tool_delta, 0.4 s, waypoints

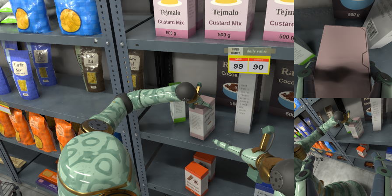R 160 393 441, -21 35 91, 92 37 7, 83, tips 0 -50 96, 0 49 97. L 165 558 881, 44 71 55, 78 0 -62, 57, tips 0 35 97, 0 -34 99. Camera 697, -5 49 87, 99 10 0

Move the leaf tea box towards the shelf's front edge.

R500500500500500500500 L495500506500500500485t500482498i500528493
